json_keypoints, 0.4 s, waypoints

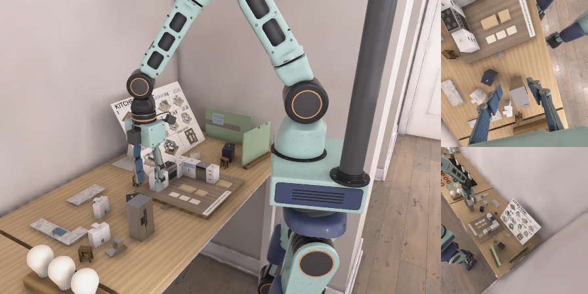R 441 54 160, 0 -1 -100, -90 44 0, 66. Base. Camera 117 888 662, 13 -90 -41, -99 -15 1
{"arm": {"points": [440.5, 55.2, 280.4, 479.2, 35.2, 160.5, 401.9, 73.6, 160.3]}, "base": [0.0, 0.0, 0.000]}

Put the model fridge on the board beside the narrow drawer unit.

{"arm": {"points": [460.7, 97.4, 272.4, 501.8, 82.7, 152.6, 421.3, 113.8, 152.3]}}
